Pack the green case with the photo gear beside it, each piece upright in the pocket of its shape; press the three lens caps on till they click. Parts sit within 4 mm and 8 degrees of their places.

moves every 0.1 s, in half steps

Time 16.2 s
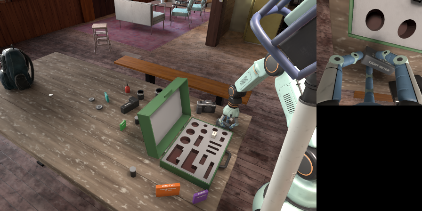C537 R611718489500600499434500575033t500476646i521513646m479512646e622586436

Rt500504500i496497500m504498500
Rt500504500i501500500m502499500
Rt500503499i495497498m505497498
Rt500510495i485492492m515492492
Rt500517491i476487486m523487486
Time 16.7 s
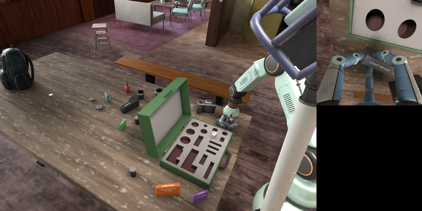C537 R611718489500600499434500575028t500479646i520511646m481511646e622587436

Rt500518491i475486485m525486485
Rt500516492i476487486m524487486
hold
Rm524488486
Ri476488486
hold
R500496500
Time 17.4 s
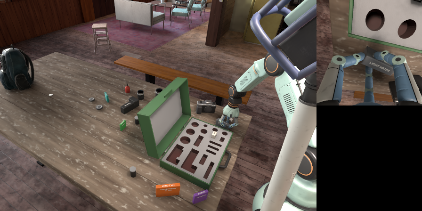C537 R611718489500600499434500575025t500480645i519510645m482509645e622587436

R500478500500498500500
R497456499500494500500
R494434496500486500500
R487422494500474500500
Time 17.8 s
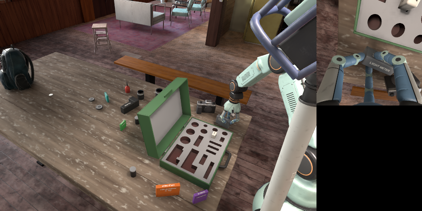C537 R610707488500600499428500569025t500480645i519510645m482509645e623581432

R471426484499454503500
R458438476499438504500i476489486m525489486
R447454469500432506500
R440464466500430506500
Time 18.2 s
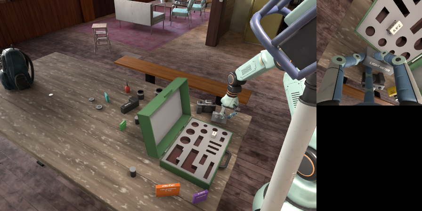C537 R602695484497600499407498536025t500481645i519510645m482510646e622573423

R434474461502432506500
R426482455501434504500
R418490450503436503500
R417500448503440501500
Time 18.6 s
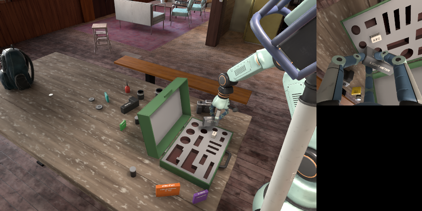C537 R584691473495600499402495481025t500481645i519511645m482510646e617570416

R418506450503438501500
R424512456502434499500
R440518466501432497500
R454524476501434497500i475489486m525490485
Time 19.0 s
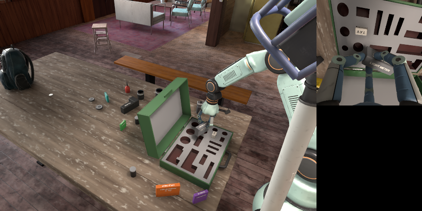C537 R569694464498600498423497436025t500481645i519511645m482510646e609571414

R466528482501440497500
R477530489501452497500
R487534494501470497500
R495532497500486500500
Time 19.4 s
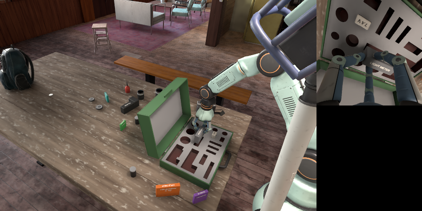C537 R565702462500600498446499416025t500481645i519511645m482510646e603575416

R500520500
hold
R502500499500500500500
hold
Ri474490486m526490485
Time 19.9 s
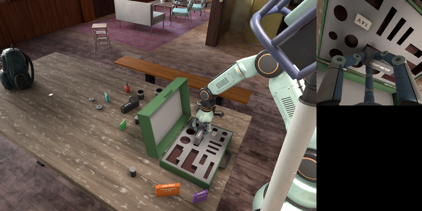C537 R565703462500600498447499415025t500481645i519511645m482510646e603576417

R500502500498500501500
R500506500
R501506502497500503500
R503506501
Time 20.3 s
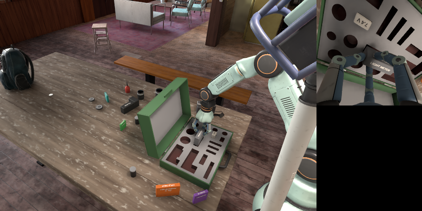C537 R565705462499600497447496415025t500482644i519511646m482511646e603577418

R502508499
R500508500t500514494i474489485
R498508501
R500510500
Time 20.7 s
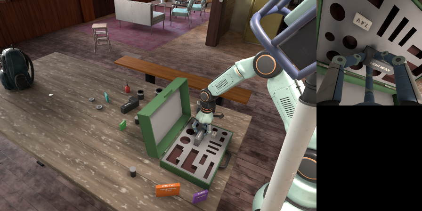C537 R565706462499600497447496415025t500482645i519511646m482511646e602578419

R500510500
R500510500
R500508500
R500508500
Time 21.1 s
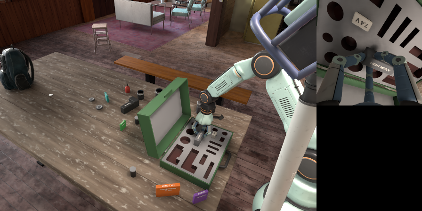C537 R565709462499600496447496415025t500482645i519511646m482511646e601579420

R500510500
R500510500
R500508500t500513493i473490484m527490484
R500510500
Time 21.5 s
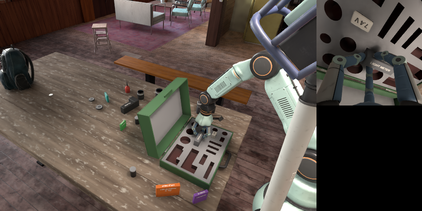C537 R565711462499600497447496415025t500482645i519511646m482511646e601581421

R500510500
R500508500
R500508500
R500508500
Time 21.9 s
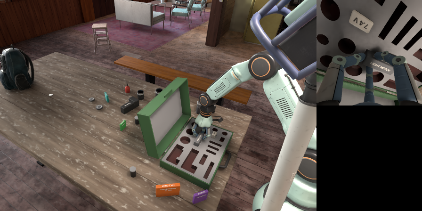C537 R565713462499600496447496415025t500482645i519512646m482511646e600582422

R500506500
hold
Rt500512494i474490485m526490485
hold
Rt500509496i480492490m520492490
Rt500503499i492497497m507497497
Rt500499500i501500500m499500500
Rt500497500i502502500m498502500
Ri502501500m499501500
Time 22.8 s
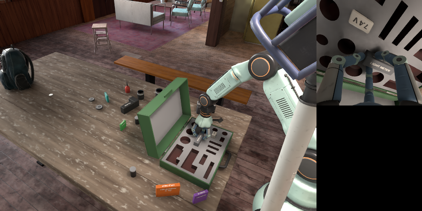C537 R565713462498600496447496415028t500480645i520512646m480511646e600582422

hold
R500498500500498500500
R500480500
R499462498500498500500t500498500i501501500m498502500
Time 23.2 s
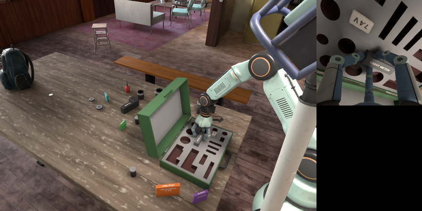C537 R565712462499600496448496415031t500478645i521513646m479512646e600581422

R494456489499496498500
R483460476499492496500t500497500i502501500
R464458451500488494500t500496501m498501500
R450456426501484491500t500496501i502501500
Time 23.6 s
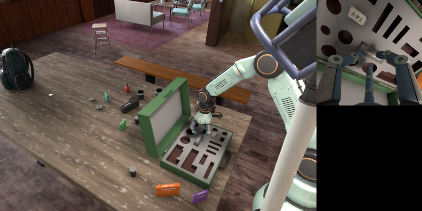C537 R561703456501600496453497412037t500475645i523514646m477514646e601576415

R441456414499482492500t500497501
R436460412499482492500t500498501i501500501m499500501
R431466414497482492500
R423470416497484492500
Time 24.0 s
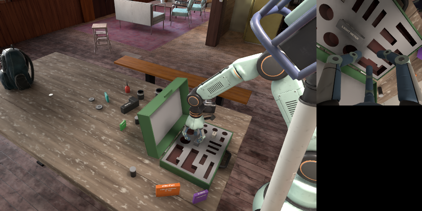C537 R547694438508600498466501406041t500471646i525515647m475514647e596572404

R415476417498488494500
R410482421499492496500
R405488425497494499500
R404494429497494499500
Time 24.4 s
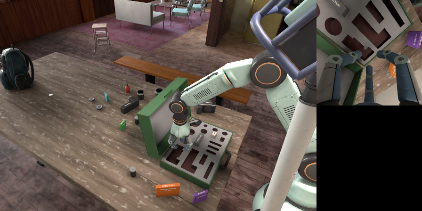C537 R528689420512599498473501404041t500471647i525514647m475514647e586575397

R402498434
R398500437500496500500
R393506441499494503500
R390512451499492504500
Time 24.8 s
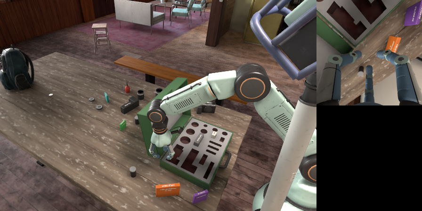C537 R506689406513599498476501403041t500471647i525514647m475514647e572585391

R390520468501490508500
R392530486499486511500
R399544509500482513500
R410556528501480515500
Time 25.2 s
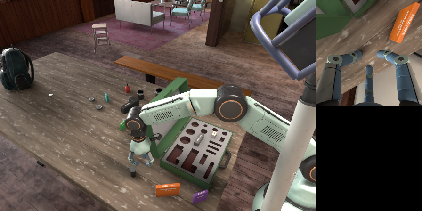C537 R482696402508600499486500401041t500471647i525514647m475514647e558603388

R432560531501482515500
R453558524502486512500
R475550515
R492540507
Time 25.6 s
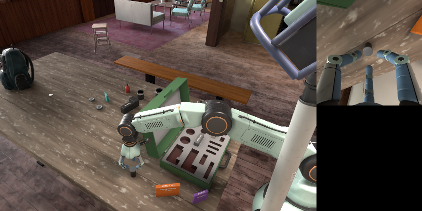C537 R472707407501600500496500400041t500471647i525514647m475514647e552619389

R499522503501498502500
hold
R501500502
hold
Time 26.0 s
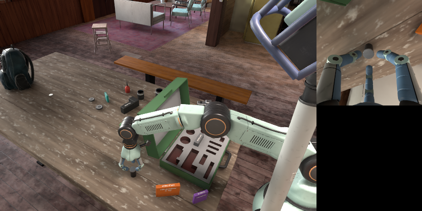C537 R471711407500600500497500400041t500471647i525514647m475514647e552620389

R501502502
R501512502498500501500
R501522504498502501500
R501528504
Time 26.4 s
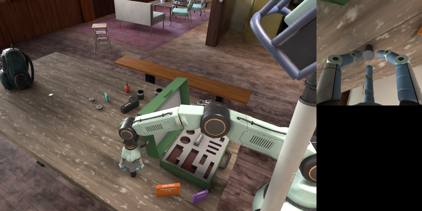C537 R472713408500600500497500400041t500471647i525514647m475514647e552621390

R501528502
R500524500
R498518501
hold
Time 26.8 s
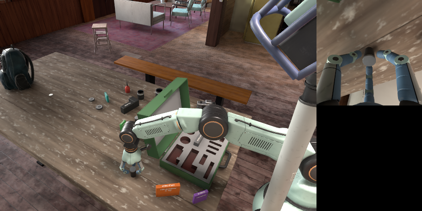C537 R471718408500600500496500400041t500471647i525514647m475514647e551624390

hold
R502500499t500505500i495497500m505497500
hold
Rt500505500i495497500m505497500
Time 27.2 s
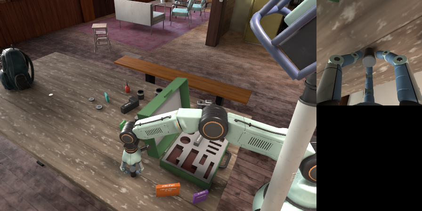C537 R472719408500600500496500400036t500474647i522513647m477513647e551624390

Rt500505500i495497500m505497500
Rt500505500i495497500m505497500
Rt500503500i499499499m501499499
Rt500503498i495497497m505497497
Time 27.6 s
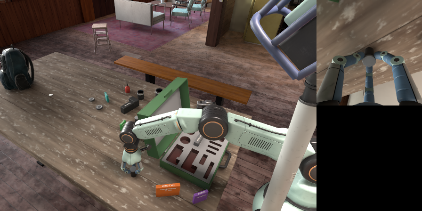C537 R472718408500600500496500400027t500479647i519511648m481511648e551624390

Rt500506497i491494495m510494495
Rt500507497i489494495m511494495
Rt500507497
hold
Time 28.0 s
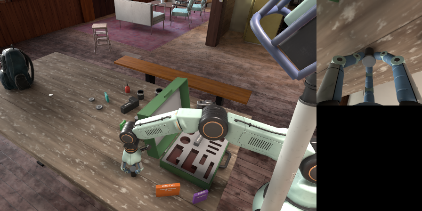C537 R472719408500600500496500400025t500479646i518510646m482510647e551624390

hold
R500480500500504500500
R502460499500510500500
R515452495501524502500
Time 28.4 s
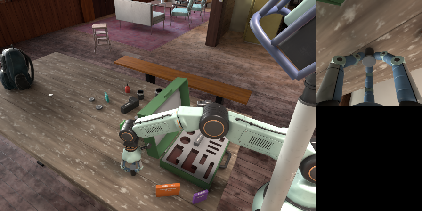C537 R472714408500600500493500400025t500479646i518510646m482510647e552621390

R533456491503540501500
R554456486504554501500
R570460483504560501500
R585464495503556503500
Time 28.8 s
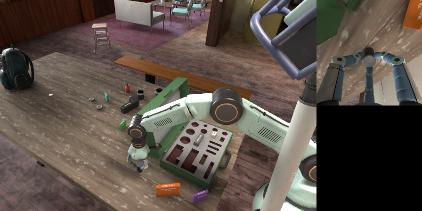C537 R482705405498600503457502410025t500479646i518510646m482510647e559602389

R599468511503548501500
R606472525500538500500
R607476536500528500500
R608478544500520500500
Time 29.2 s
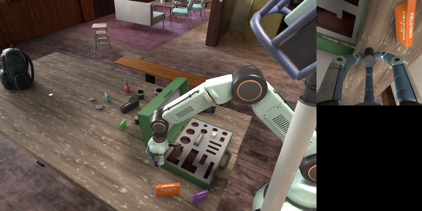C537 R505699410497600505432502427025t500479646i518510646m482510647e574583392

R608478550499516498500
R607480554499514498500
R607482559499514498500
R601484561499520498500
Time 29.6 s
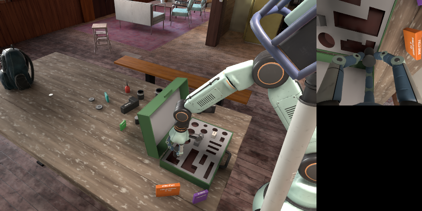C537 R525695419497600505425501434025t500479646i518510646m482510647e589572396

R598486564499526498500
R595488569500530500500
R591490570498534501500
R586492572497538499500
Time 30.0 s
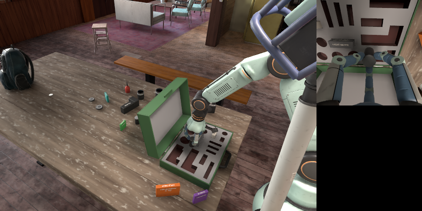C537 R547692434497600505413500451025t500479646i518510646m482510647e602566400

R580494574497542499500
R576496574497546499500
R574498576497550499500
R571500577497552499500
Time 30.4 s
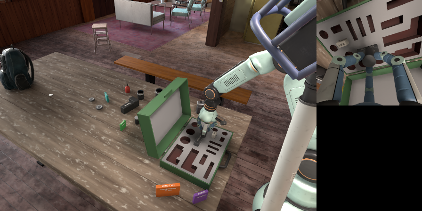C537 R566691451498600502401499487025t500479646i518510646m482510647e609566405

R567502579500554500500
R567504579500554500500
R568506576497554499500
R565514573497552499500
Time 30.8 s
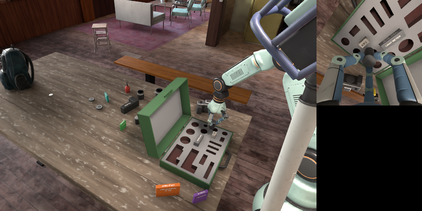C537 R581691468499600501404499528025t500479646i518510646m482510647e614569413

R555522564499546498500
R538534542499534498500
R518544521500520500500
R505544509502510499500
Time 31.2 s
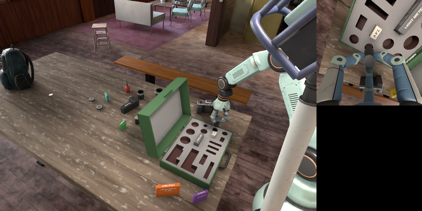C537 R590697478500600499414500550025t500479646i518510646m482510647e615574422

R501538502502504499500
R500522500
hold
hold
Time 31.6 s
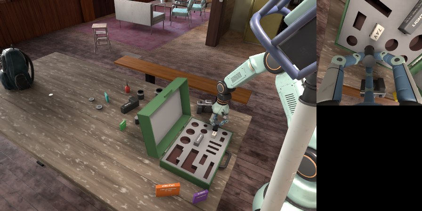C537 R590704478500600500415500553025t500479646i518510646m482510647e614577424

R499500498
hold
hold
R500502500
R500504500
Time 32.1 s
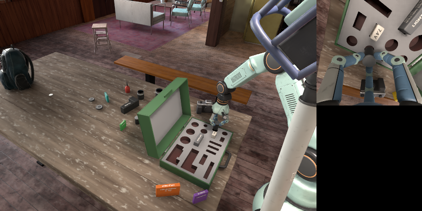C537 R590704478500600500415500553025t500479646i518510646m482510647e614577424

R500506500
R500508500
R500510500
R498510501
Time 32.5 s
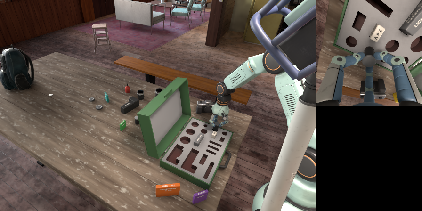C537 R590705478500600500415500553025t500479646i518510646m482510647e614578425

R498508501
R500510500
R500510500
R500510500
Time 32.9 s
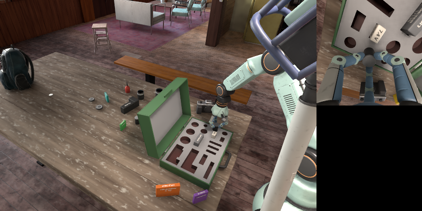C537 R590708478500600500415500553025t500479646i518510646m482510647e613579426

R500510500
R500510500
R500510500
R500510500
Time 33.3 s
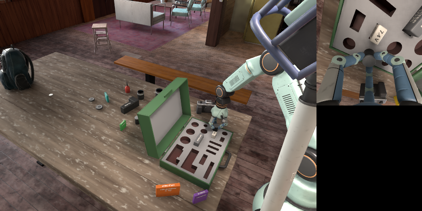C537 R590710478500600500415500553025t500479646i518510646m482510647e613580427

R500510500
R500510500
R500510500
R500510500
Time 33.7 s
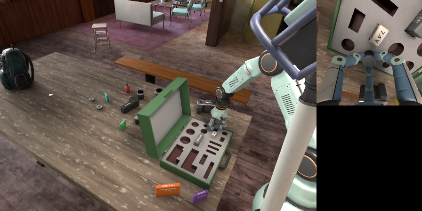C537 R590712478500600500415500553025t500479646i518510646m482510647e612582428

R500508500
hold
hold
R500500500
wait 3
Rt500504499i494497498m506496498
Rt500501500i499499500m501499500
Rt500498500i501501500m499501500
Rt500496500i503502500m497502500
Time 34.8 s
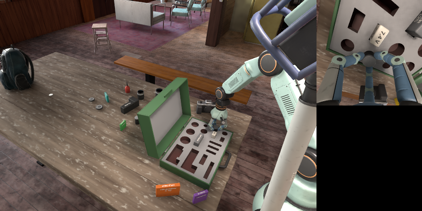C537 R590713478500600500415500553027t500478647i519511647m481511647e612582428

Ri503502500
Rm498501500
Ri502501500m498501500
Rt500499500
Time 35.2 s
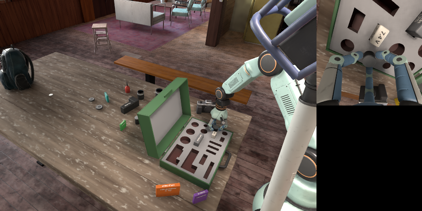C537 R590713478500600500415500553034t500475646i522513647m478512647e612582429

R500492500t500496500i503502500m496502500
R500474500
R505460503
R518454511500498500500
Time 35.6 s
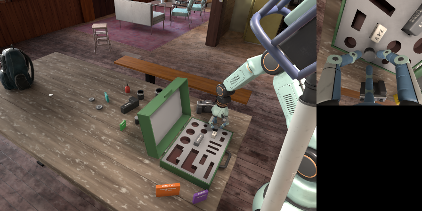C537 R590707479500600501415499553041t500471647i524514647m475514647e613579426

R540454524500496500500
R570458544499494498500
R591464556499492498500
R602466558500492500500
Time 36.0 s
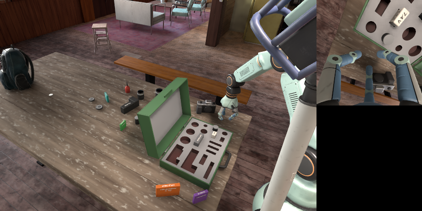C537 R604699487500600500413500549042t500471647i525515647m475514647e621576426

R607468559500492500500
R608472556499494498500
R608480556499494498500
R607490559501492497500
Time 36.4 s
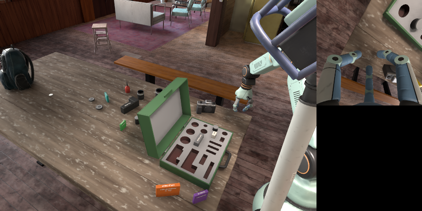C537 R630692501499600500410500544042t500471647i525515647m475514647e631578430

R600502557501492497500
R582514548499494498500
R560520539500494500500
R536524526502496499500
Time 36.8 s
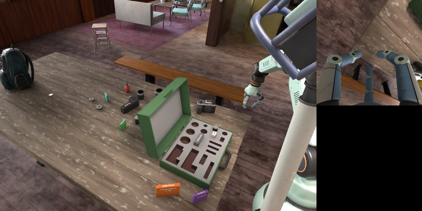C537 R646695511499600499408500539042t500471647i525515647m475514647e640585437

R519520513
R508510504
hold
hold
R498500501
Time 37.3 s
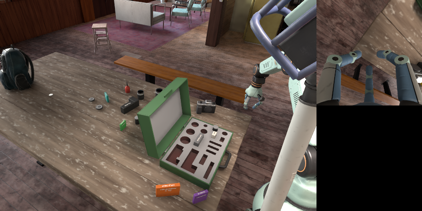C537 R648697512500600500408500539042t500471647i525515647m475514647e641588439

B501498504
B503494509
B506491513
B508488518
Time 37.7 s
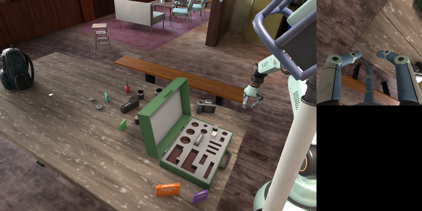C537 R646697514500600500407500537042t500471647i525515647m475514647e641588441

B509484523
B510481527
B512479532
B515476536
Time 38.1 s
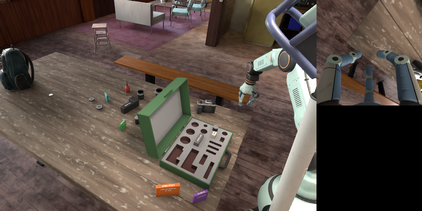C537 R641697521500600500404500529042t500471647i525515647m475514647e641588447

B517474540
R501502502 B518471543
B518470546
B519468549
